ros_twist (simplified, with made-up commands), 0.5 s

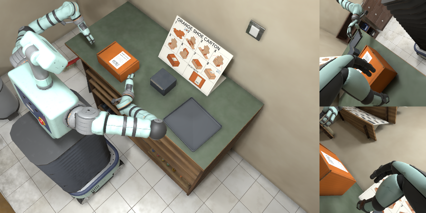R 439 -96 129, 59 40 -70, 58 40 71, 53, tips 12 7 105, 17 72 105, 3 72 105. L 451 290 156, 13 0 -99, 3 100 0, 53, tips 13 -6 105, 18 -72 106, 3 -72 105. Base. Camera -123 -795 1503, 36 30 -88, 70 -72 4

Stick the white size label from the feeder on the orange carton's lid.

right_twist: {linear: {x: 0.000, y: -0.001, z: 0.000}, angular: {x: 0.00, y: 0.00, z: 0.00}}
right_gripper: {position: 0.053}
right_thumb: {thumb_x: 0.000, thumb_y: 0.000, thumb_z: 0.000}
right_index: {index_x: 0.000, index_y: 0.000, index_z: 0.000}
right_middle: {middle_x: 0.000, middle_y: 0.000, middle_z: 0.000}
left_twist: {linear: {x: -0.001, y: 0.002, z: -0.001}, angular: {x: 0.00, y: 0.00, z: 0.00}}
left_gripper: {position: 0.053}
left_thumb: {thumb_x: 0.000, thumb_y: 0.000, thumb_z: 0.000}
left_index: {index_x: 0.000, index_y: 0.000, index_z: 0.000}
left_middle: {middle_x: 0.000, middle_y: 0.000, middle_z: 0.000}
cmd_vel: {linear: {x: 0.000, y: 0.000}, angular: {z: 0.000}}
